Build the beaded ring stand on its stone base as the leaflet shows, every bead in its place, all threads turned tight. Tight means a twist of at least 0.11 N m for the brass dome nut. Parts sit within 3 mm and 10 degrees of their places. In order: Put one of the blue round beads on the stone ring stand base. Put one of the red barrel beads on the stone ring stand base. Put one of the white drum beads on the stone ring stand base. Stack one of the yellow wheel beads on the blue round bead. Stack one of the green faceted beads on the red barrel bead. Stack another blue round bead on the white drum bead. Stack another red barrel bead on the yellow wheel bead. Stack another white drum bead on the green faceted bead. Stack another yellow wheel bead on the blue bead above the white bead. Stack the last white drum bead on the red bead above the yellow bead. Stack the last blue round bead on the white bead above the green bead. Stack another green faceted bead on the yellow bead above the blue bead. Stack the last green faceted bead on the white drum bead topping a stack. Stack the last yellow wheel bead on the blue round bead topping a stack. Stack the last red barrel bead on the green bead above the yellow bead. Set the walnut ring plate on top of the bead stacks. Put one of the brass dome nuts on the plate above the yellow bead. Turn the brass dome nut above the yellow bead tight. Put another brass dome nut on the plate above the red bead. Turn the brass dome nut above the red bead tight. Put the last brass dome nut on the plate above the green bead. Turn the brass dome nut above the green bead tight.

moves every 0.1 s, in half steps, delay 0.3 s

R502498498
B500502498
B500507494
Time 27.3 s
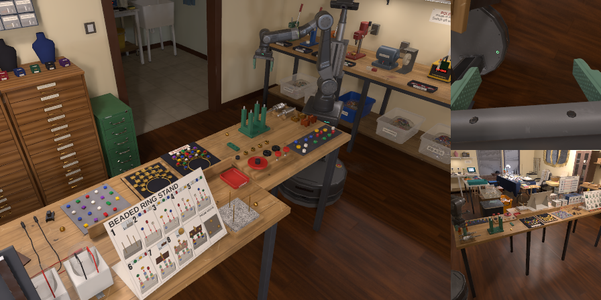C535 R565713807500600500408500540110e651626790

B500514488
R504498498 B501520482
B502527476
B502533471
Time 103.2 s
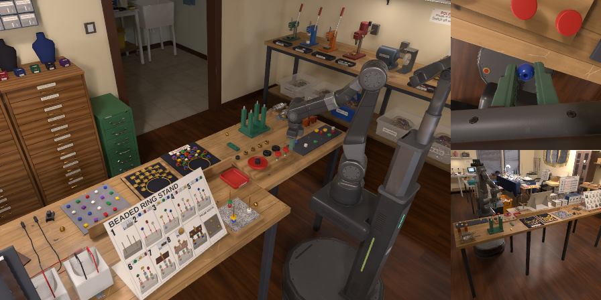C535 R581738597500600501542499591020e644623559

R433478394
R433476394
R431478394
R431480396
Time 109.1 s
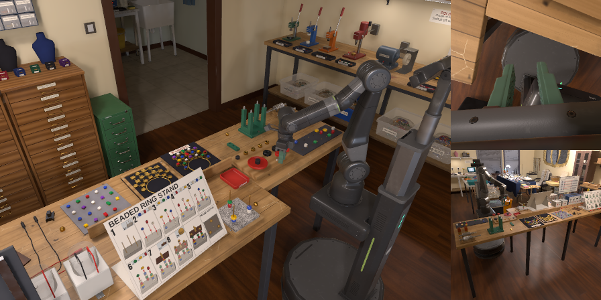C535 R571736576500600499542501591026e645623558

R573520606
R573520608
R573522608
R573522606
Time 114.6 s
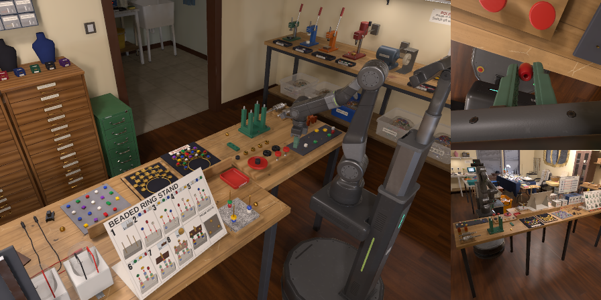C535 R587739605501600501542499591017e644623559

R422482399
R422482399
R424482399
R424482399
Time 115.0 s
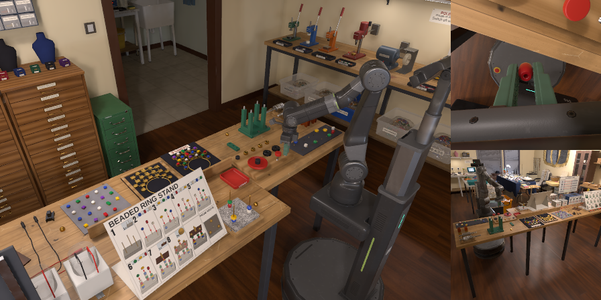C535 R571735582501600501542499591017e641623558

R424482399
R422482399
R422482399
R424482397
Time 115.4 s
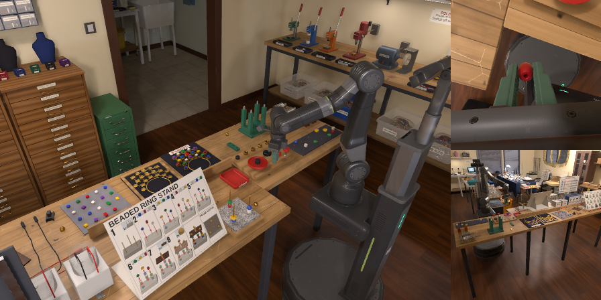C535 R554731560500600501542499591017e631625555

R424488397
R424494397
R424502397
R424508397
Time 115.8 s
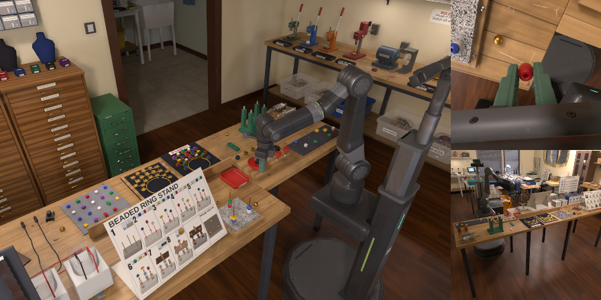C535 R538728537500600501542499591017e617628547

R424512399
R428514402
R440514417
R454512439
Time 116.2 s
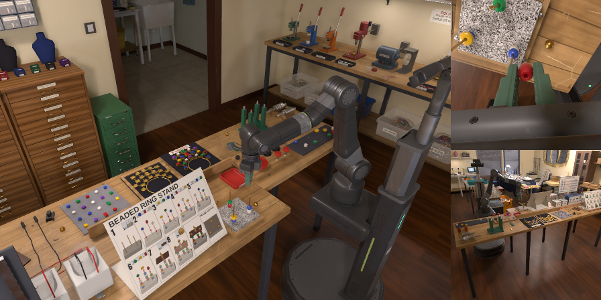C535 R521728515501600500542499591017e601636535

R475506467
hold
R500498500
hold
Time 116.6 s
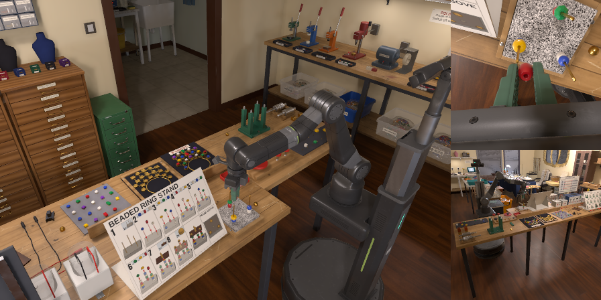C535 R509731498500600500542500591017e592643527

R502502502
R506512503
R508520501
R506520499
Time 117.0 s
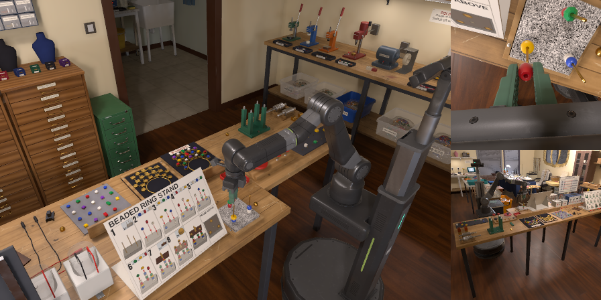C535 R509731498500600500542500591017e592644527

R504518500
R502524502
R502534502
R502550502
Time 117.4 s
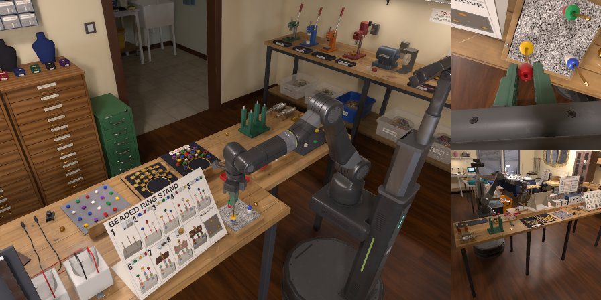C535 R510736498500600500542500591017e592644526

R500560500
R500552500
R502536502
R502516502
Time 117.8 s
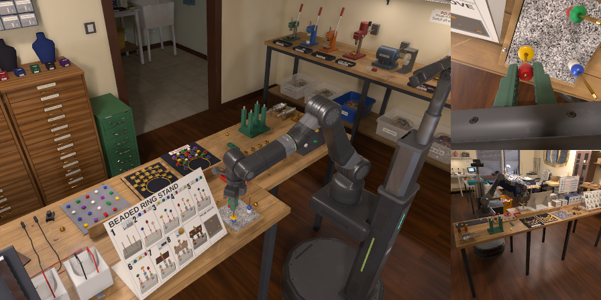C535 R510745498500600500542500591017e588647524

hold
hold
hold
hold
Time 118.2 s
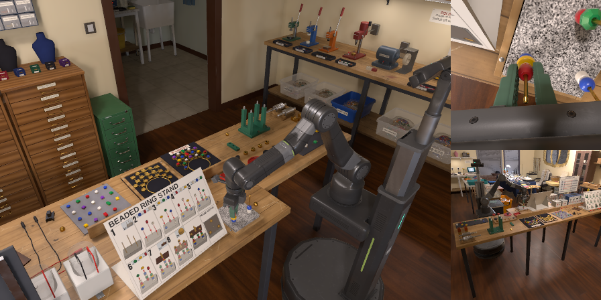C535 R510752498500600500542500591017e587648524

R502498502
R504498504
hold
hold
R502498502
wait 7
R502498502500500500510
hold
hold
hold
hold
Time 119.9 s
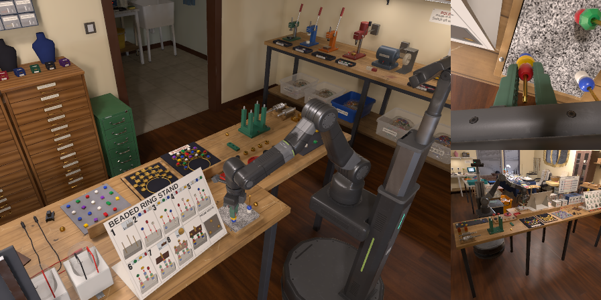C535 R510752498500600500542500591017e587648524

hold
R500492500
R502466502
R505436507
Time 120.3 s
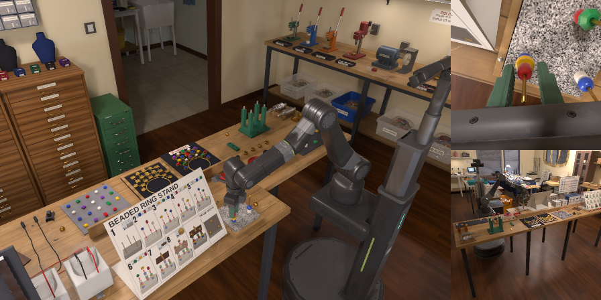C535 R510751498500600500542500591027e587648524

R514414520
R528412537
R549438566
R565464589
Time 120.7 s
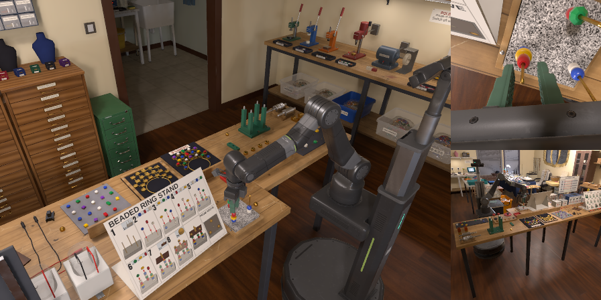C535 R511739500500600500542500591027e592643527

R572478600
R574480600
R574480600
R572478600
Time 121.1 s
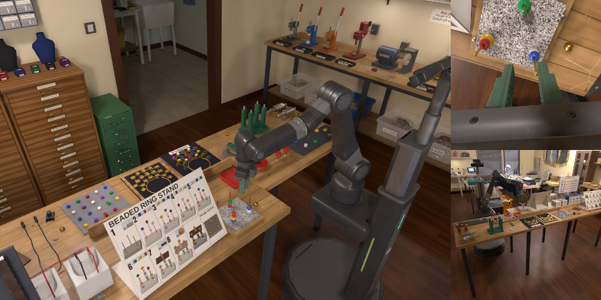C535 R526729520500600499542501591027e606633539

R572478600
R574478600
R574480600
R574480600
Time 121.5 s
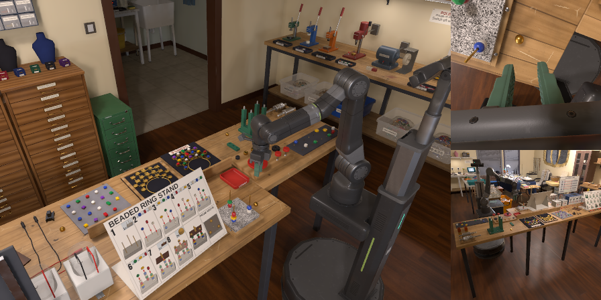C535 R542724543500600499542501591027e623626550

R572482600
R572486600
R572498602
R572514602
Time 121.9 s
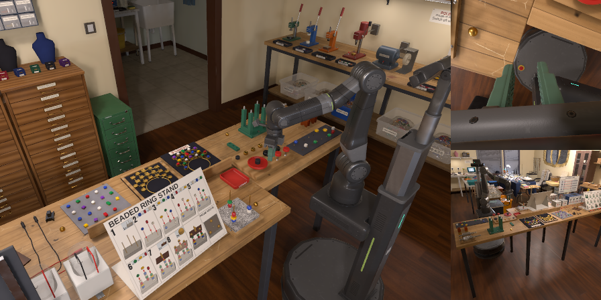C535 R558720565500600499542501591027e640624557

R568530600
R564540597
R564546595
R564548595
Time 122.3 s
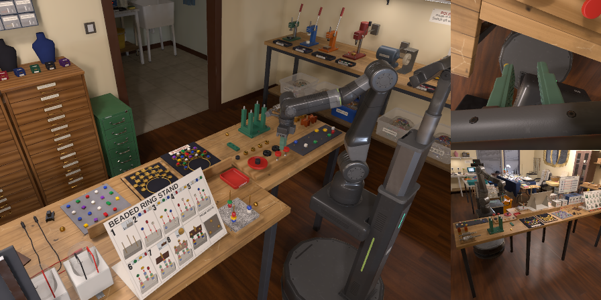C535 R574724587500600499542501591027e650623558

R564548597
R564548597
R562550597
R564550597
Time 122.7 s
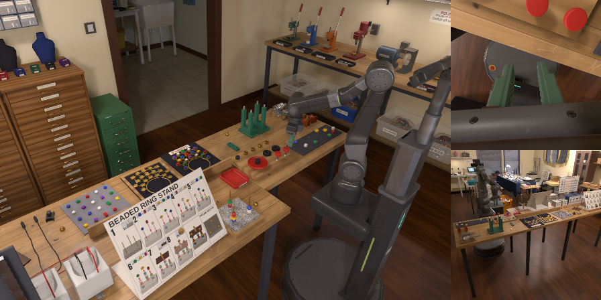C535 R586733605500600499542501591027e647623558

R564550597
R564548597
R564548597
R561548593
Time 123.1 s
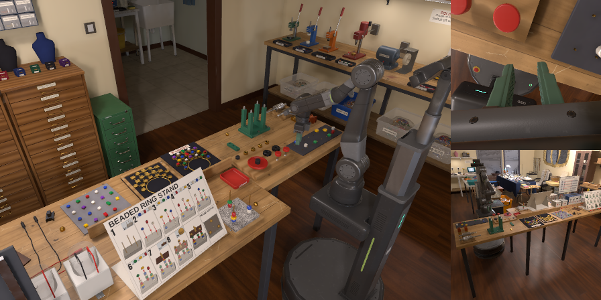C535 R602746629499600499542501591027e637624568

R552540578
R538530558
R519516530
R505504509
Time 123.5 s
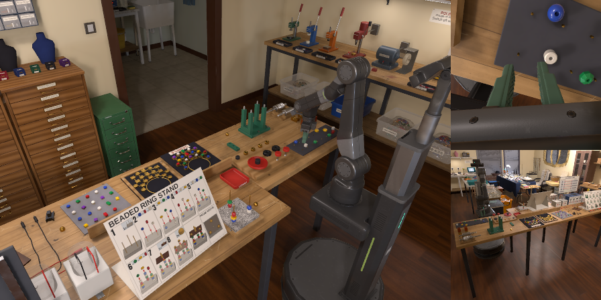C535 R613754645500600499542501591027e631628585

hold
hold
R500500500
hold
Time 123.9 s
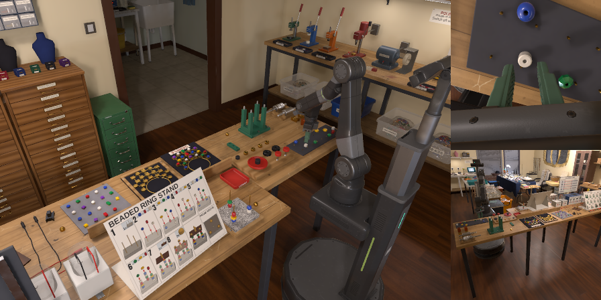C535 R616756649500600500542500591027e630629589

hold
R498500498
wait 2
R500502498
R500514498
R500526498
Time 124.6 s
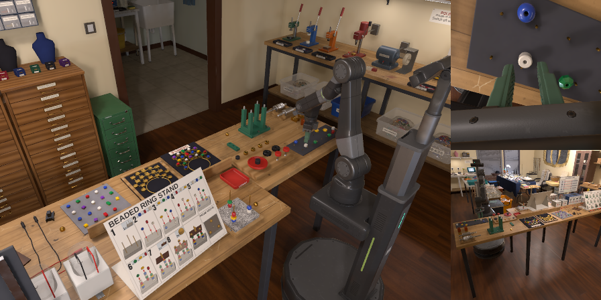C535 R616757649500600500542500591027e630629589

R500532498
R500530498502500500487
R500518498
R500504498500500500500
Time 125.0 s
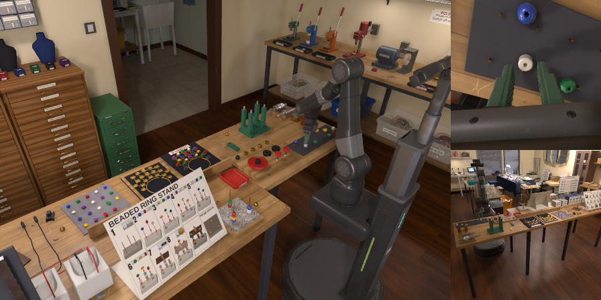C535 R615762649500600500542500591027e628631593

hold
R500498500
hold
R500494498
